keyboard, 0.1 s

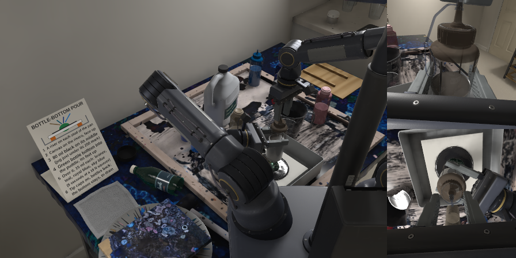R 290 787 1010, 0 100 0, -77 0 -64, 37. L 304 887 1014, 98 9 19, 20 0 -98, 54. Base. Camera 1854, 0 64 76, 100 0 0

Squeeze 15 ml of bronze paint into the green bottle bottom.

R> x37 L> x6
